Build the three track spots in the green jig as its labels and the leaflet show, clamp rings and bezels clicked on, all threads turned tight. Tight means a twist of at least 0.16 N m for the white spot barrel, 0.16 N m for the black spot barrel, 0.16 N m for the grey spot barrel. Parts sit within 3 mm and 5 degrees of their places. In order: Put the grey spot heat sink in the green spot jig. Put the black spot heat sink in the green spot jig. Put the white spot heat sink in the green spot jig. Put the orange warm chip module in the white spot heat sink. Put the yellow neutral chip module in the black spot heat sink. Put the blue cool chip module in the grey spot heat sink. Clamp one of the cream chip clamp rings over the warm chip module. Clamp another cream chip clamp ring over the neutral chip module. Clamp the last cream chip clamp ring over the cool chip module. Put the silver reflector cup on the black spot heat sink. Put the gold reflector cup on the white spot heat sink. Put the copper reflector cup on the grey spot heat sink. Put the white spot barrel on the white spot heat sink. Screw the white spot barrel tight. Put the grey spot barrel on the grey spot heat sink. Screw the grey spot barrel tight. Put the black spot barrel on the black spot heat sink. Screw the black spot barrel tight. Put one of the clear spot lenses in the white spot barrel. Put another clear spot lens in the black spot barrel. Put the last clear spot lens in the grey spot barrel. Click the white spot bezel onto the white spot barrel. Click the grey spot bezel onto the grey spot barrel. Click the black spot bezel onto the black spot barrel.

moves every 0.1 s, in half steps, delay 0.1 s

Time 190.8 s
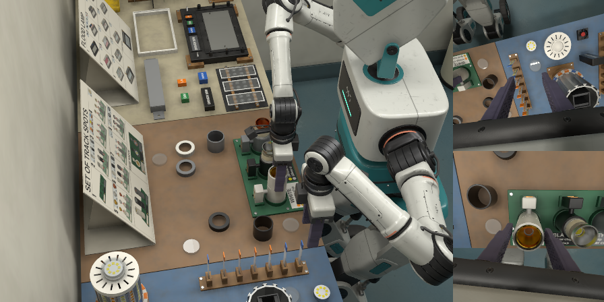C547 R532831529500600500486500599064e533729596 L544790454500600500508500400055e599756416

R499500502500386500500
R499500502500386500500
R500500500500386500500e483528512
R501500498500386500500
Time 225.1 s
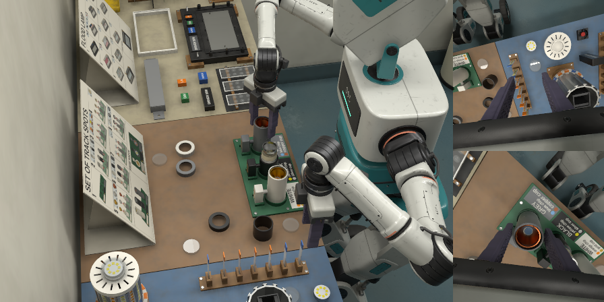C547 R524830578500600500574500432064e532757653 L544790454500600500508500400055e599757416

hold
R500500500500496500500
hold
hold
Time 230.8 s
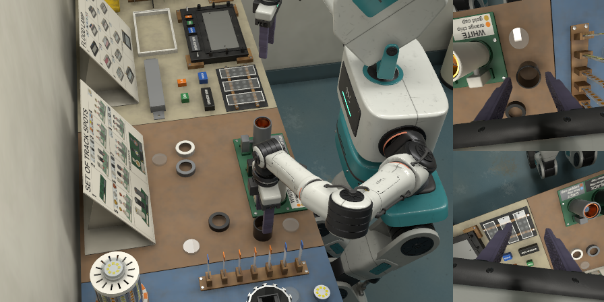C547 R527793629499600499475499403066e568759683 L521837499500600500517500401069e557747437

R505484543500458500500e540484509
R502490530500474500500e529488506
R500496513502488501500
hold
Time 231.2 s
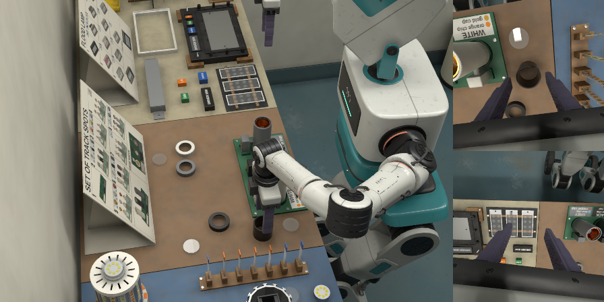C547 R528790638500600499508499400066e577756685 L521837499500600500517500401069e557747437

R500500500
hold
L500510500
L498528499
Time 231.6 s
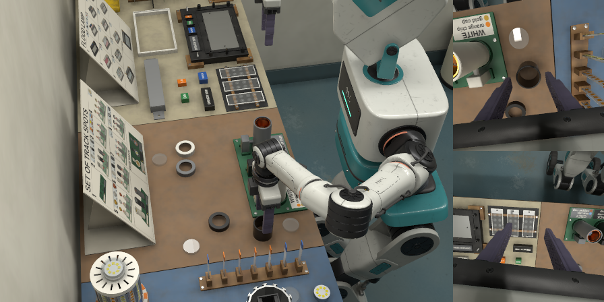C547 R528790639500600500508500400066e576756685 L521837499500600500517500401069e557747437

L500540500
L500542500
L500536500
L500526500
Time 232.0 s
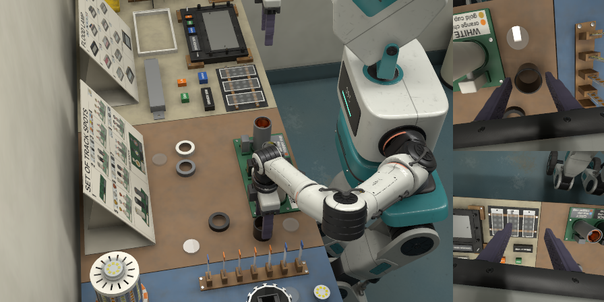C547 R528790639500600500508500400066e576756685 L521845499500600500517500401069e555750438

L500516500e496500504
L500510500
hold
L500502500
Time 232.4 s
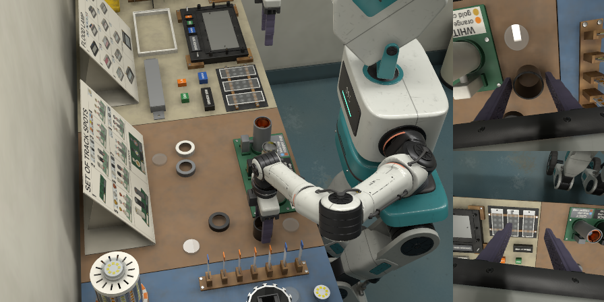C547 R528790639500600500508500400066e576756685 L521849499500600500517500401069e554751438

L500500500500500500480
hold
hold
hold
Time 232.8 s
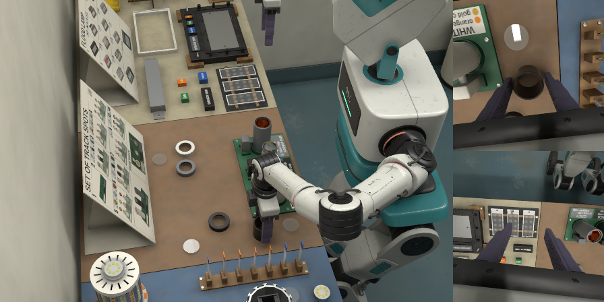C547 R528790639500600500508500400066e576756685 L521849499500600500517500401054e554752438

hold
hold
L500500500500500500494
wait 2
L500478500500498500500
L501452503500492500500
L501424507500482500500
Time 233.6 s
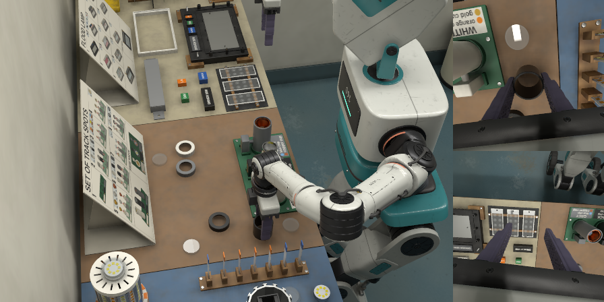C547 R528790638500600500508500400066e576756685 L521846499500600500519500402054e554751438

L502404514500472500500
L505396530500460500500e512444520
L507402544500446500500e502440535
L507420557500432500500e494442546
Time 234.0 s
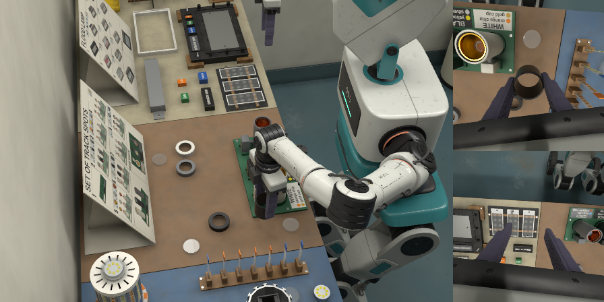C547 R528790638500600500508500400066e576756685 L522826504499600500543500410054e558742439

L508438564501422498500e490446555
L507456566501416498500e488450559
L508470564503414499500e491456558
L509484563502414501500e494458560
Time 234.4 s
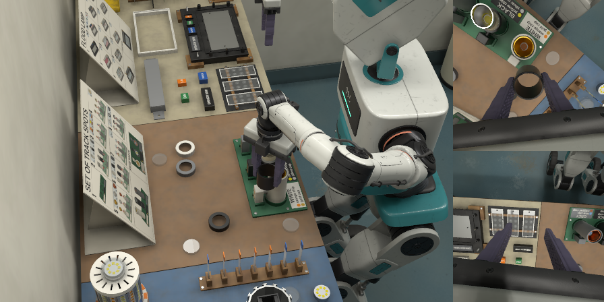C547 R528790639500600500508500400066e576756685 L524813519500600500590500456054e556727454

L507490562502414501500e495462563
L508492564500414500500e496464565
L508494564502414501500e500464570
L508498569502414501500e505466574
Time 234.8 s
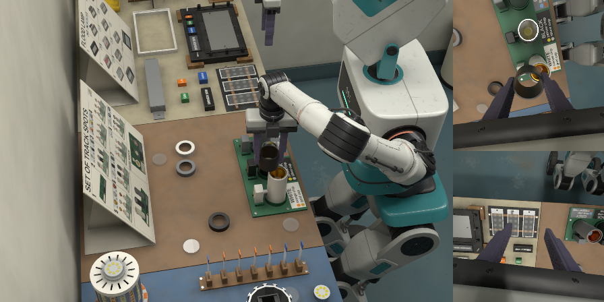C547 R528790638500600500508500400066e576756685 L525811531500600499599500511054e555721465

L508498573502414501500e507470580
L508502581502416501500e507474589
L510508581502424501500e506480590
L507522557500452500500e500494565
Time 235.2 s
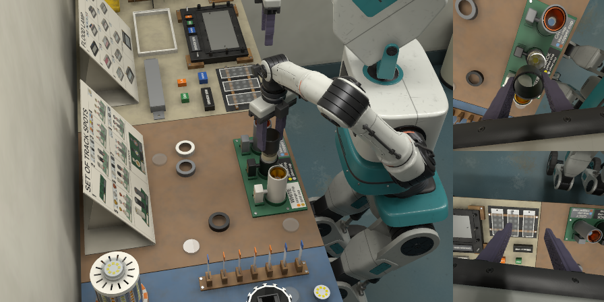C547 R528789639500600500508500400066e576756685 L527811548500600500573500568054e556714483

L503532526502480501500e494504535
L501524507503494499500
hold
hold
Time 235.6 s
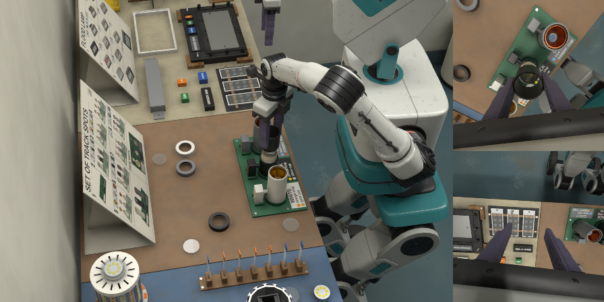C547 R528790638500600500508500400066e576756685 L528816553500600500561500579054e555714493

hold
L501516498
L503532499
L503542499
L500544500
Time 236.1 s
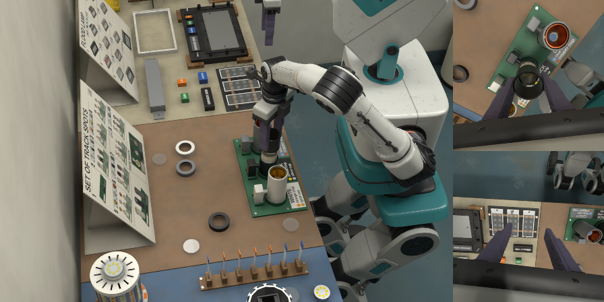C547 R528790638500600500508500400066e576756685 L528819553500600500561500579054e554715493

L500540500
L500532500
L500522500
L500514500
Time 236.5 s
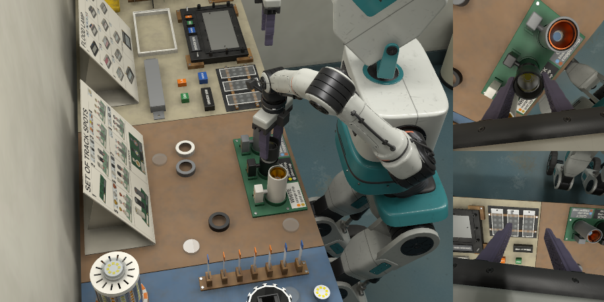C547 R528790639500600500508500400066e576756685 L528829553500600500562500579054e551718496

L500508500
L500504500
hold
R500500500
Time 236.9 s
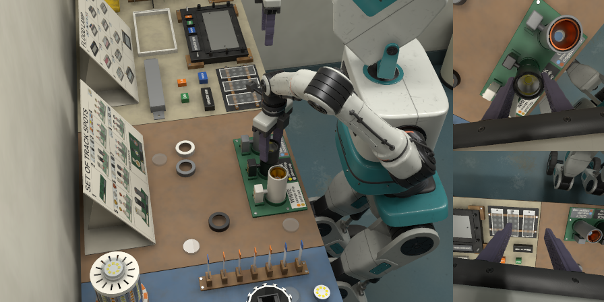C547 R528790639500600500508500400066e576756685 L528830553500600500562500579054e551718497

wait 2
L500502500500528500500
L500502500500558500500
L498504499500582500500
L498504499500598500500e477528475
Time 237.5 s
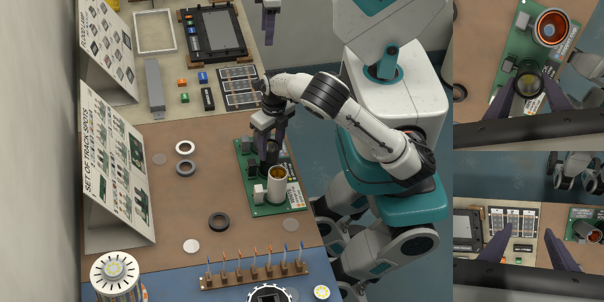C547 R528790639500600500508500400066e576756685 L528830553500600500586500551054e547722493

L498504499500606500500
L498504499500608500500
L498504499500608500500
L498504499500606500500e479532480
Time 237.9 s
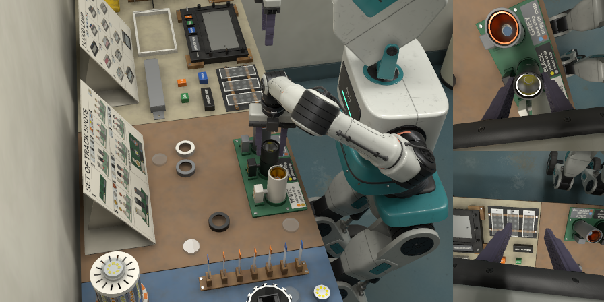C547 R528790639500600500508500400066e576756685 L528830553500600500599500484054e544727489

L498504499500606500500
L498504499500608500500
L498504499500608500500e483530485
L498504499500606500500
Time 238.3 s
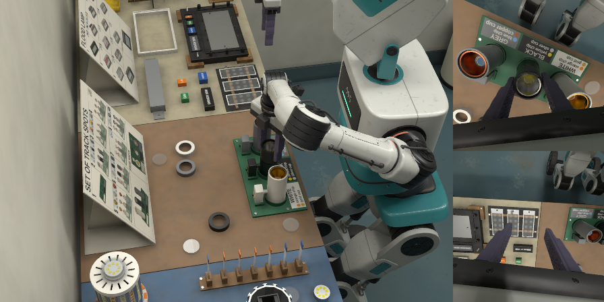C547 R528789638500600500508500400066e576756685 L528830553500600500549500413054e538735484

L499504502500606500500
L499504502500608500500e488530489
L499504502500608500500
L499504502500608500500
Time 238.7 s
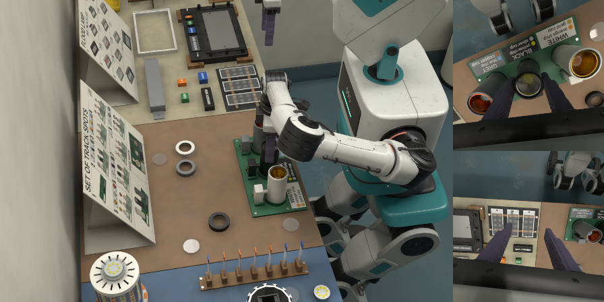C547 R528790638500600500508500400066e576757685 L528830554500600500472500404054e536742482

L500504500502608501500e489526490
L500504500502600501500
L499504502500562500500
L499504502500524500500
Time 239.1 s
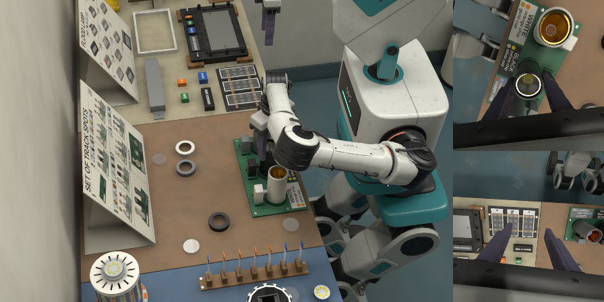C547 R528789638500600500508500400066e576756685 L528830554500600500421500439054e534745481

hold
hold
L500500500
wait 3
L500500500500500500510
hold
hold
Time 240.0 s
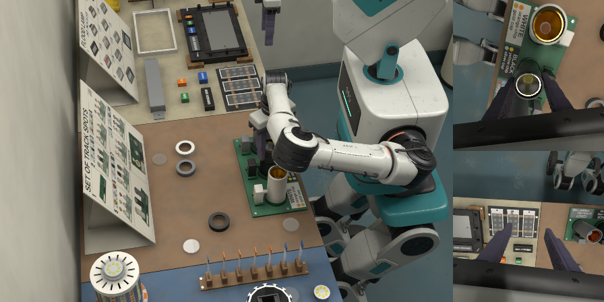C547 R528790639500600500508500400066e576756685 L528830554500600500418500443054e534746480

hold
L500500500500498500500
L499502502500476500500
L497502501500450500500
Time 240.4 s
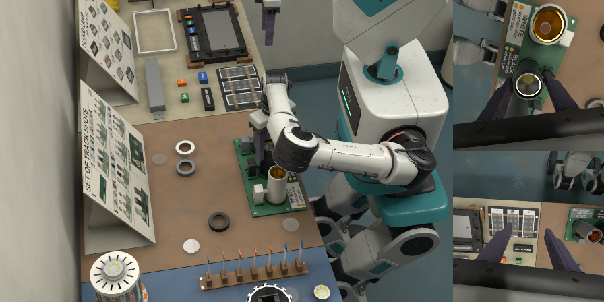C547 R528790639500600500508500400066e576756685 L528830554500600500418500442064e534746480

L498502499500420500500
L501500498500398500500e509476505
L501500498500388500500
L500500500500384500500e513468509
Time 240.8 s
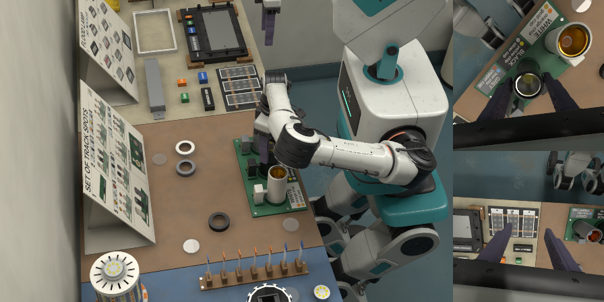C547 R528790638500600500508500400066e576756685 L528830554500600500461500408064e535743481

L500500500500384500500
L500498500500384500500
L500498500500384500500e516466513
L500500500502384501500
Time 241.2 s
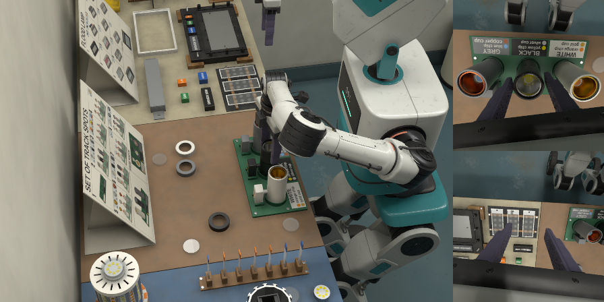C547 R528790639500600500508500400066e576756685 L528830554500600500545500411064e538737484

L500500500502384501500e521464515
L500500500501384498500
L500498500500384500500
L500498500500386500500e525462526
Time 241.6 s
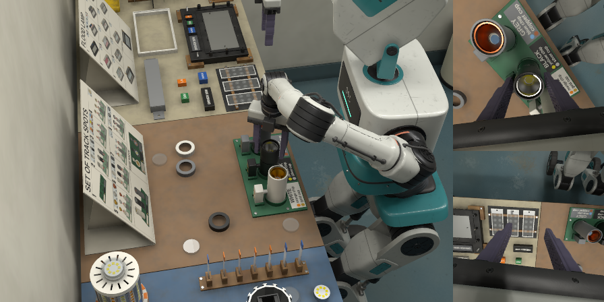C547 R528790639500600500508500400066e576756685 L528830554500600500597500478064e542730488

L502500501500386500500
L500500500500384500500
L500500500500384500500
L500500500502384501500e537466537
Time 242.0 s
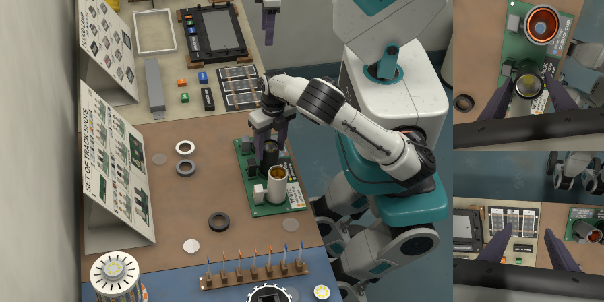C547 R528790639500600500508500400066e576756685 L528830554500600500573500568064e549720495

L500500500502384501500
L500500500500386500500
L500500500500386500500e520484526
L500500500500384500500e505496507
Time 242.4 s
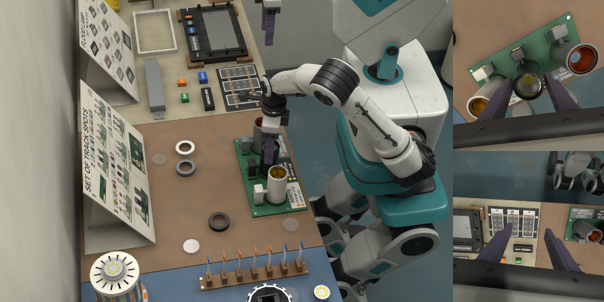C547 R528790639500600500508500400066e576756685 L528830554500600500505500600064e555715502

L500500500500384500500e496502498
L500500500500388500485e501500503
L500500500500424500500
L500500500500470500500
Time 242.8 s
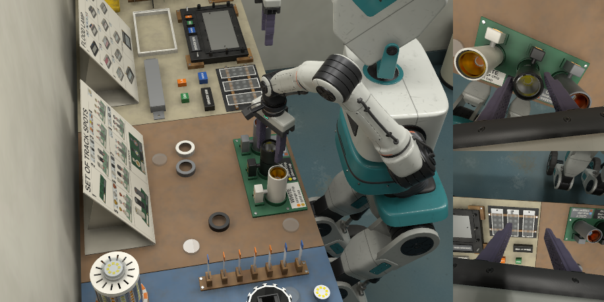C547 R528790638500600500508500400066e576756685 L528830554499600500428499569064e556715503

hold
hold
L500500500500500500500
L500500500500502500500
L500500500500522500493
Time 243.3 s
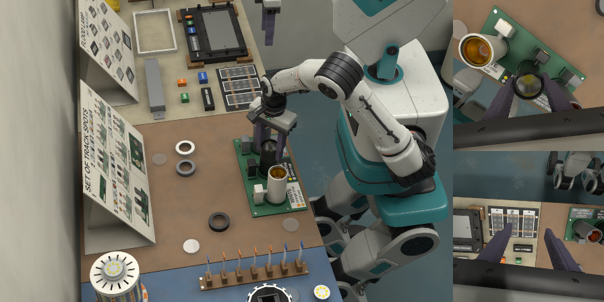C547 R528790639500600500508500400066e576756685 L528830554499600500419499559054e557714504

L500500500500550500504
L500500500500580500500
L500500500500600500500
L500502500500610500500
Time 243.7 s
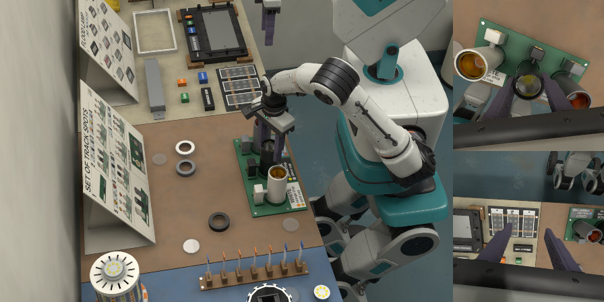C547 R528790639500600500508500400066e576756685 L528830553499600500453500588054e552718498

L500502500500612500500
L500502500500612500500
L500502500500612500500
L500502500500614500500
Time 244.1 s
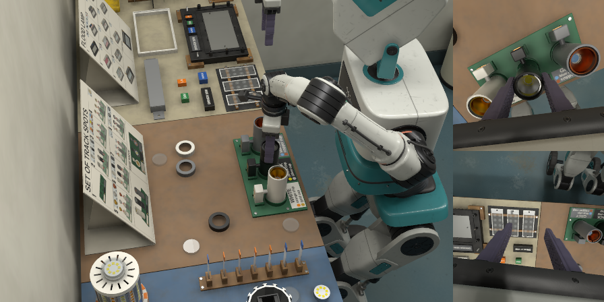C547 R528790639500600500508500400066e576756685 L528830553499600500524500597054e546723492

L500502500500614500500
L500502500500612500500
L500502500500612500500e481532484
L499502502500612500500
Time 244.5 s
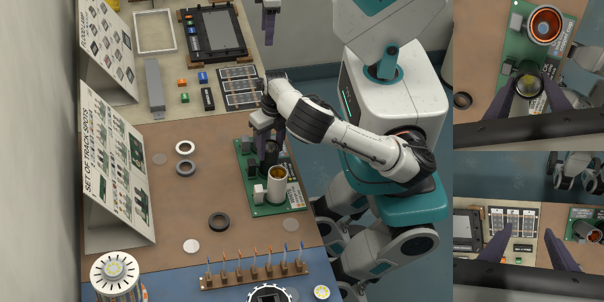C547 R528790639500600500508500400066e576756685 L528830553500600500589500546054e540732486

L499502502500612500500
L499502502500614500500
L499502502500614500500e488528489
L499502502502612501500
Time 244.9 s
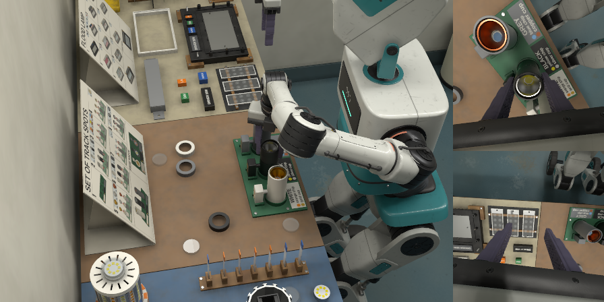C547 R528790638500600500508500400066e576756685 L528830553500600500593500463054e537739483

L499502502502612501500
L500502500500614500500e490524493
L500502500500614500500
L502502501500612500500
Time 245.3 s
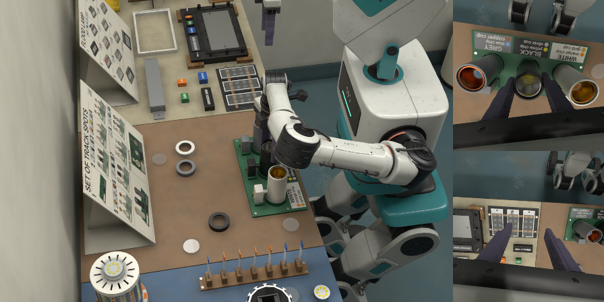C547 R528789638500600500508500400066e576756685 L528830553500600500534500406054e534745481

L502502501500612500500e494522495
L502502501500614500500
L502502501502614501500
L502502501500614500500e496516496
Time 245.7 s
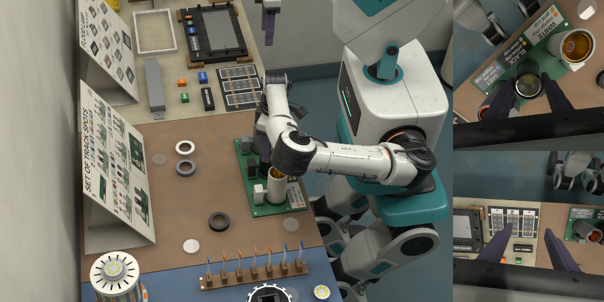C547 R528790639500600500508500400066e576756685 L528830553500600500452500412054e533750480

L501502503500610500500
L501502503500574500500
L502502501501530498500
hold
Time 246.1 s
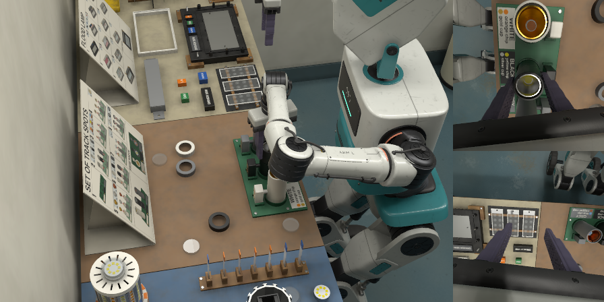C547 R528790639500600500508500400066e576756685 L528830553499600499405499467054e532753479

L502502501
L502502501500500500510
hold
hold
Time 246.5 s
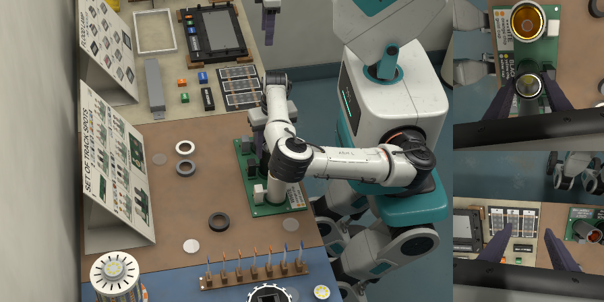C547 R528790638500600500508500400066e576756685 L528830553499600500404499471054e532753479

hold
hold
hold
L500500500500498500500
L500500500500476500500
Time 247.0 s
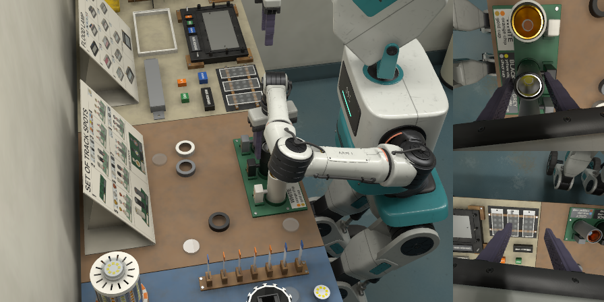C547 R528790639500600500508500400066e576756685 L528831554500600500404500470064e532754479

L500500500502450501500
L500500500502422501500
L498500499501400498500e505480503
L500498500501390498500
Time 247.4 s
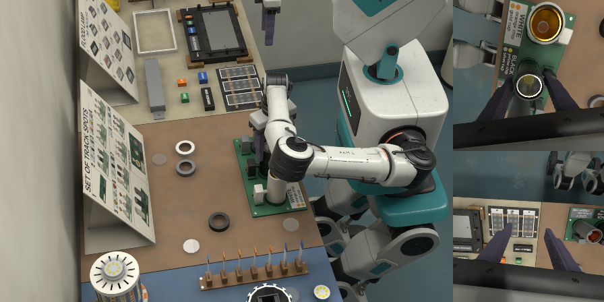C547 R528790639500600500508500400066e576756685 L528831554499600500420500439064e532752479

L500498500500388500500
L500500500500388500500e508474506
L500500500500388500500
L500500500500388500500
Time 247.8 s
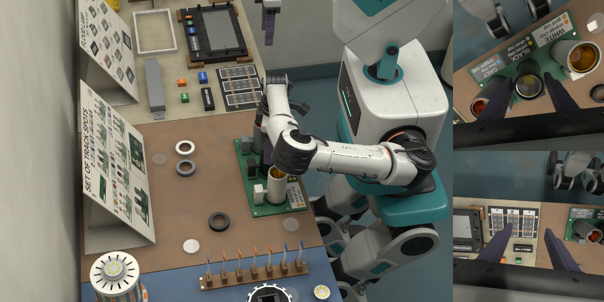C547 R528790639500600500508500400066e576756685 L528831553500600500502500400064e534746481

L500500500501388498500
L500498500503388499500e512472508
L500498500500388500500
L500500500500388500500
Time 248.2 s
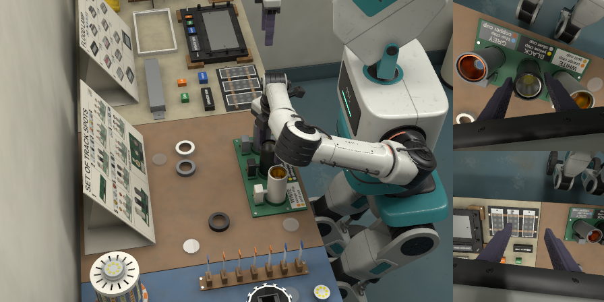C547 R528790638500600500508500400066e576756685 L528830553500600500576500435064e536740482

L500500500500388500500
L500500500500388500500e515468514
L499500502500388500500
L500500500502388501500
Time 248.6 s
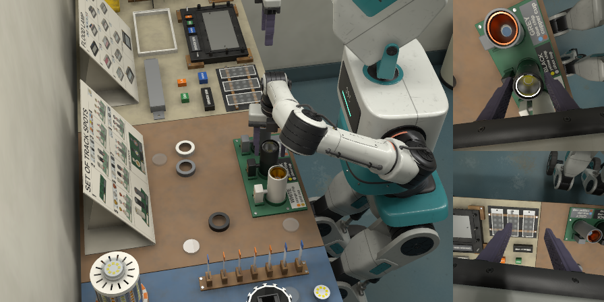C547 R528789638500600500508500400066e576756685 L528830554500600500599500514064e539734486

L500500500502388501500
L500500500500388500500e522464522
L500500500500388500500
L500498500500388500500
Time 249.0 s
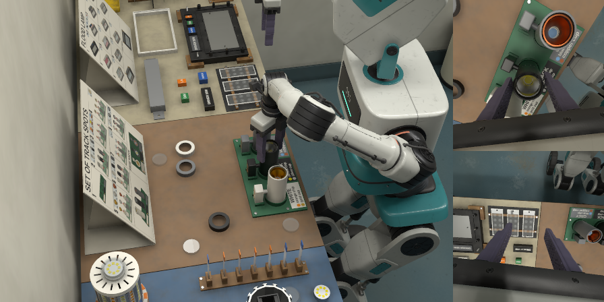C547 R528789638500600500508500400066e576756685 L528831554500600500564500577064e542728488

L500498500500388500500
L500500500500388500500e530464533
L500500500500388500500
L500500500500388500500
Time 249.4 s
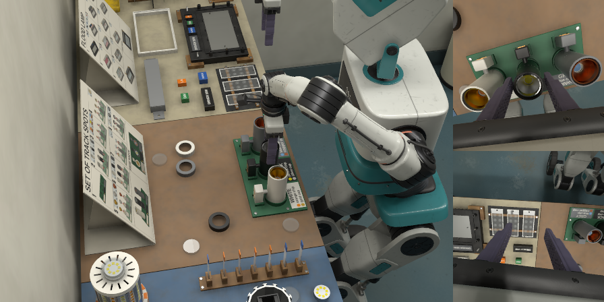C547 R528790638500600500508500400066e576756685 L528830554500600500484500599064e548721495

L500500500500392500485
L500500500500426500500
L500500500500470500500
hold
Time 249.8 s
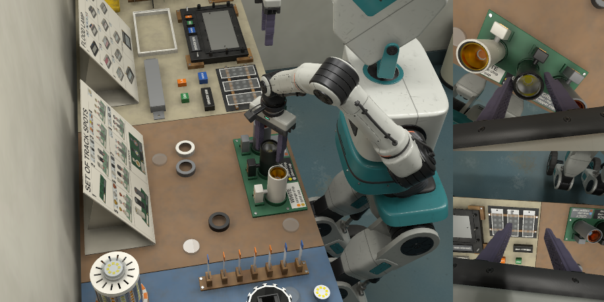C547 R528790639500600500508500400066e576756685 L528830554500600500421500561064e555715502

hold
hold
hold
hold
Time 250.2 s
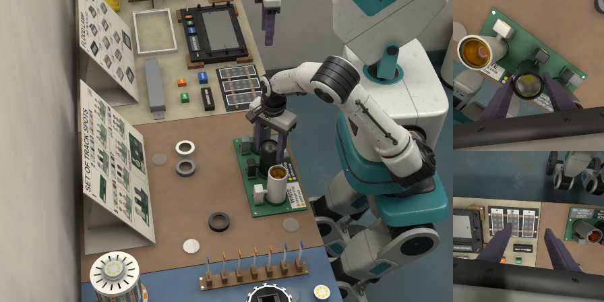C547 R528790639500600500508500400066e576756685 L528830554500600500421500561055e555715502

L500500500500502500500
L500500500500522500493
L500500500500550500504
L500500500500580500500
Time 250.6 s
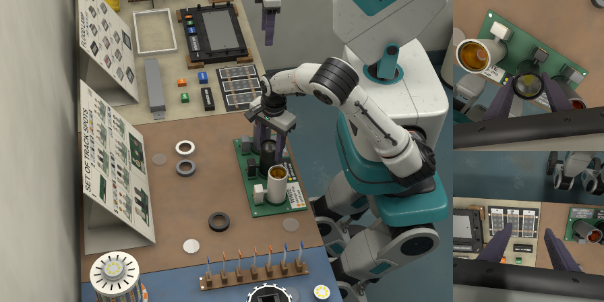C547 R528790639500600500508500400066e576756685 L528830554500600500429500570054e554716501

L500500500500600500500
L500502500500610500500
L500502500501612498500
L500502500501612498500e473534469
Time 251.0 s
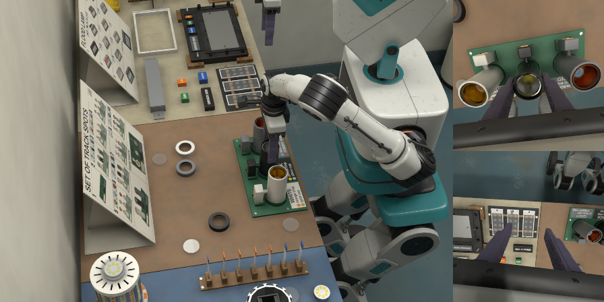C547 R528790639500600500508500400066e576756685 L528830553500600500496500600055e548721495

L500502500500614500500
L500502500500614500500
L500502500500612500500
L499502502501612498500e480532478
